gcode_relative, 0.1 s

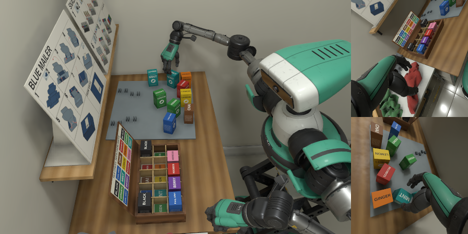R 395 -668 127, -11 -10 -99, 71 69 -15, 55, tips 14 12 125, 24 81 125, 6 82 125, -10 40 66, -22 39 59. L 377 297 243, 0 0 -100, -77 64 0, 60, tips 15 -9 125, 24 -84 126, 6 -84 125, -10 -40 66, -21 -39 59. Base. Camera 571 683 1026, -10 -73 -68, -99 14 -1

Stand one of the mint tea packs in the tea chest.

T1 G91 G1 X0.0 Y-0.6 Z-0.4 A0.0 B0.0 C0.0 S54.4
T2 G91 G1 X0.0 Y0.0 Z0.0 A0.0 B0.0 C0.0 S60.0
